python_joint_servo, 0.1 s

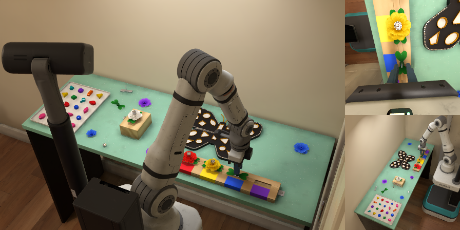R joints 23 24 132 -1 25 67, 414 -151 60, 0 -1 -100, 100 1 0, 21. Torso joints 462. Base. Camera -612 -449 1267, 66 36 -66, 44 -90 -5
arm.servo_j([0.402, 0.412, 2.296, -0.009, 0.429, 1.167])
arm.gripper.move(0.021)
torso.move(0.462)
base.move(0.000, 0.000, 0.000)

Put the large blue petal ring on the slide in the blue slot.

arm.servo_j([0.416, 0.401, 2.198, -0.019, 0.543, 1.037])
